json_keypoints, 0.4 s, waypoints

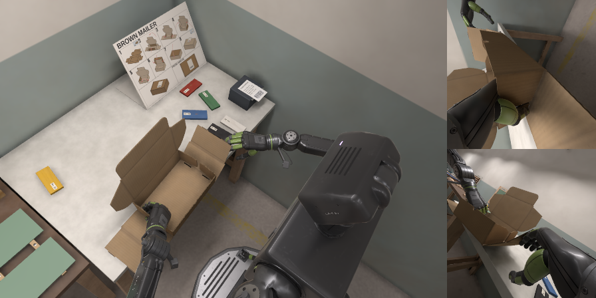R 373 -240 893, 51 43 -75, 56 49 66, 61, tips 15 8 124, 21 84 126, 4 85 125, -13 85 122, -28 87 109. L 462 118 822, 70 5 -71, -4 100 3, 0, tips 18 -39 124, 24 -51 124, 4 -50 125, -12 -49 120, -27 -50 108. Base. Camera 123 365 1883, 24 -50 -83, -80 -59 13
{"right": {"points": [312.5, -291.5, 983.1, 350.4, -259.9, 866.4, 396.1, -219.8, 920.3], "thumb": [15.5, 8.5, 124.3], "index": [20.9, 84.2, 125.6], "middle": [4.3, 85.2, 125.2], "ring": [-12.8, 85.3, 121.9], "little": [-27.8, 87.5, 109.4]}, "left": {"points": [377.5, 112.1, 907.3, 461.2, 128.4, 822.3, 462.1, 108.5, 821.6], "thumb": [17.8, -39.1, 124.0], "index": [23.5, -51.2, 123.9], "middle": [4.2, -50.4, 125.3], "ring": [-11.7, -49.3, 120.2], "little": [-26.9, -49.6, 108.5]}, "base": [0.0, 0.0, 0.000]}

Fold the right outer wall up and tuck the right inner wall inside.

{"right": {"points": [354.0, -258.7, 1028.1, 375.3, -230.8, 908.9, 408.1, -186.2, 942.9], "thumb": [15.4, 17.2, 123.9], "index": [20.8, 79.8, 125.1], "middle": [4.2, 82.7, 124.8], "ring": [-12.8, 83.5, 121.9], "little": [-27.9, 86.1, 109.2]}, "left": {"points": [376.7, 113.6, 897.3, 458.8, 131.0, 810.9, 459.6, 111.0, 810.0], "thumb": [19.4, -70.6, 107.8], "index": [19.9, -37.5, 117.3], "middle": [4.8, -41.7, 120.5], "ring": [-11.5, -48.3, 119.6], "little": [-26.9, -49.4, 108.4]}, "base": [0.0, 0.1, 0.000]}
